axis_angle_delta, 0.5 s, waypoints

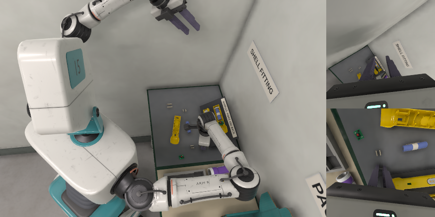R 463 -279 14, 7 -14 -99, 89 45 0, 14. L 616 -2 492, 51 -48 -71, 21 -73 65, 40. Base. Camera -36 -343 1043, 44 30 -85, 63 -78 5

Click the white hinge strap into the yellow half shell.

right position: 0.4 3.8 3.6; rotation: 0.15 -0.05 -0.99 11.6; gripper: 0.0
left position: 0.0 0.0 0.0
base: 0.0 0.0 0.0
